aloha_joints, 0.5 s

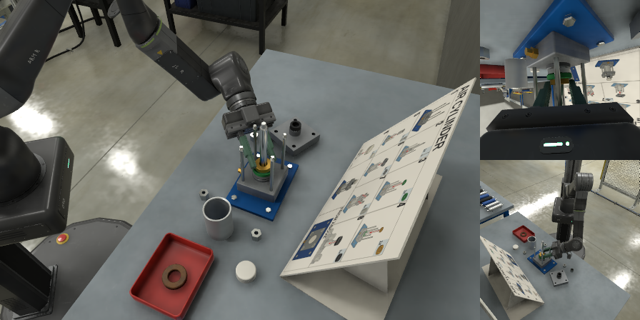R joints -8 60 86 -73 69 -36, 639 -136 84, 10 -89 -45, 99 11 0, 36. Torso joints 442. Base. Camera 501 -616 660, 12 64 -76, 97 -23 -4
[-0.144, 1.052, 1.503, -1.274, 1.201, -0.632, 0.33, 0.442, 0.000, 0.000, 0.000]

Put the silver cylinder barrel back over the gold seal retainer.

[-0.167, 1.050, 1.504, -1.254, 1.213, -0.631, 0.46, 0.442, 0.000, 0.000, -0.001]
